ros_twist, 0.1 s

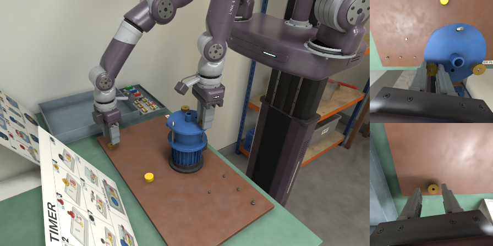R 568 -198 61, 0 -1 -100, -15 99 0, 44. L 364 55 201, 1 0 -100, -19 -98 0, 24. Base. Camera 784 547 639, -48 -67 -57, -83 56 3

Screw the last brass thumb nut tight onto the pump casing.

right_twist: {linear: {x: 0.000, y: 0.000, z: 0.000}, angular: {x: 0.00, y: 0.00, z: 0.00}}
right_gripper: {position: 0.044}
left_twist: {linear: {x: 0.000, y: 0.000, z: 0.000}, angular: {x: 0.00, y: 0.01, z: 2.00}}
left_gripper: {position: 0.039}
cmd_vel: {linear: {x: 0.000, y: 0.000}, angular: {z: 0.00}}
